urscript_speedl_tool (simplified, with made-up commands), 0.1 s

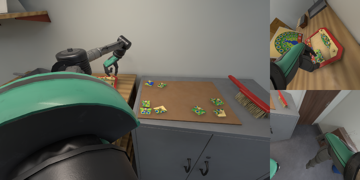R 397 155 -206, 0 100 -1, 87 0 50, 96, tips 15 -12 123, 21 106 124, 4 106 125, -13 107 122, -28 104 102. L -176 366 673, 0 100 -1, 100 0 9, 15, tips 15 -26 124, 15 -68 126, 6 -44 74, -10 -40 66, -21 -39 59. Base. Head 60 35. Camera 1359, -4 60 80, 100 7 0

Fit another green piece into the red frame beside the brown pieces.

right: speedl(in_tool([0.000, 0.000, 0.000, 0.00, 0.00, 0.00]), a=5)
right: rq_move(0)
right: set_thumb([0.000, 0.000, 0.000])
right: set_index([0.000, 0.000, 0.000])
right: set_middle([0.000, 0.000, 0.000])
right: set_ring([0.000, 0.000, 0.000])
right: set_little([0.000, 0.000, 0.000])
left: speedl(in_tool([0.051, 0.237, 0.003, 0.00, 0.00, 0.51]), a=5)
left: rq_move(215)
left: set_thumb([0.000, 0.000, 0.000])
left: set_index([0.000, 0.000, 0.000])
left: set_middle([0.000, 0.000, 0.000])
left: set_ring([0.000, 0.000, 0.000])
left: set_little([0.000, 0.000, 0.000])
set_base([0.000, 0.000, 0.00])
set_head([0.00, 0.00])
